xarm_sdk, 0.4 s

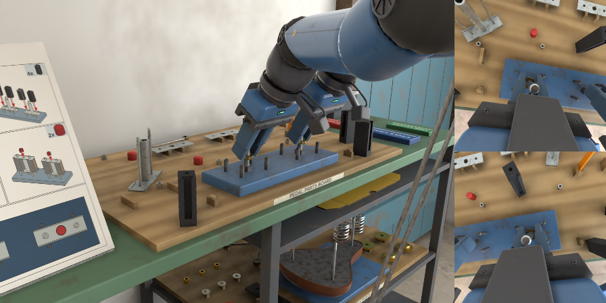R 417 -74 73, 52 0 -85, 0 -100 0, 21. L 417 76 73, 53 0 -85, 0 -100 0, 21. Base. Camera -136 627 311, 70 -64 -30, -67 -74 1
right.set_servo_cartesian([416.9, -73.7, 73.2, 179.7, -31.6, 0.2])
right.set_gripper_position(191)
left.set_servo_cartesian([416.8, 75.6, 73.5, -180.0, -31.7, 0.0])
left.set_gripper_position(192)
base.move(0.0, 0.0, 0.0)

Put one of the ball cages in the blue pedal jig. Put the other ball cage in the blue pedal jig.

right.set_servo_cartesian([416.7, -73.7, 60.7, 180.0, -33.1, 0.0])
right.set_gripper_position(326)
left.set_servo_cartesian([415.7, 75.3, 61.1, -180.1, -33.3, 0.1])
left.set_gripper_position(254)
base.move(0.1, 0.1, 0.0)
